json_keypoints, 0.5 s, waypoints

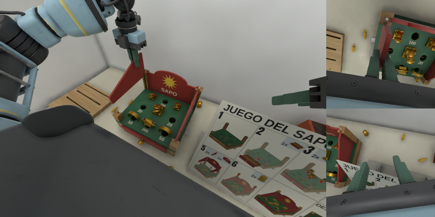R 465 -145 326, 52 24 -82, 43 -90 0, 49. L 514 352 262, 0 0 -100, -1 -100 0, 7. Base. Camera 178 36 509, 55 29 -78, 47 -88 0
{"right": {"points": [401.9, -174.4, 423.7, 450.0, -113.7, 325.7, 479.6, -176.4, 325.9]}, "left": {"points": [513.8, 352.7, 381.6, 513.6, 338.7, 261.7, 513.8, 365.5, 261.5]}, "base": [0.0, 0.0, 0.000]}

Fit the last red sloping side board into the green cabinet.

{"right": {"points": [402.5, -175.1, 423.1, 450.6, -114.4, 325.1, 480.2, -177.1, 325.3]}, "left": {"points": [513.7, 351.4, 336.6, 513.7, 342.1, 216.5, 513.7, 362.1, 216.7]}, "base": [-0.7, 0.4, 0.000]}
